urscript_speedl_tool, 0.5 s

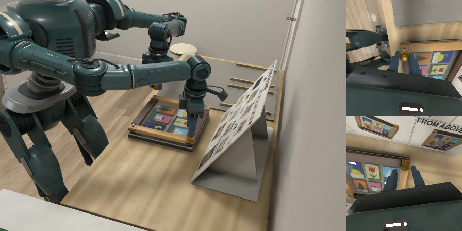R 100 621 988, 0 100 4, 6 4 -100, 37. L -21 612 1265, 0 100 0, 83 0 -55, 24. Base. Camera 1504, 4 51 86, 100 -7 0

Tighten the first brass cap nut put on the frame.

speedl(in_tool([0.006, 0.005, 0.046, 0.00, 0.00, 0.00]), a=5) # right
rq_move(169) # right
speedl(in_tool([-0.001, 0.002, 0.057, -0.02, 0.01, 0.00]), a=5) # left
rq_move(254) # left
set_base([0.000, 0.000, 0.000])
